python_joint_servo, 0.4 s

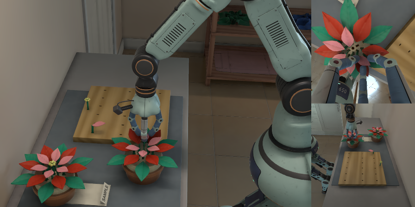R joints -2 17 117 5 37 86, 406 25 136, 0 5 -100, 4 -100 -5, 23, tips 0 -18 146, 18 10 147, -18 10 146. Torso joints 254. Base. Camera 318 1021 976, 5 -81 -59, -100 -7 2
arm.servo_j([-0.028, 0.296, 2.037, 0.081, 0.650, 1.497])
arm.gripper.move(0.023)
arm.move_thumb(0.000, -0.018, 0.146)
arm.move_index(0.018, 0.010, 0.147)
arm.move_middle(-0.018, 0.010, 0.146)
torso.move(0.254)
base.move(0.000, 0.000, 0.000)

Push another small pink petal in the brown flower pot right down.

arm.servo_j([-0.067, 0.314, 2.039, -0.022, 0.633, 1.618])
arm.gripper.move(0.026)
arm.move_thumb(0.000, -0.024, 0.149)
arm.move_index(0.017, 0.010, 0.146)
arm.move_middle(-0.017, 0.009, 0.147)
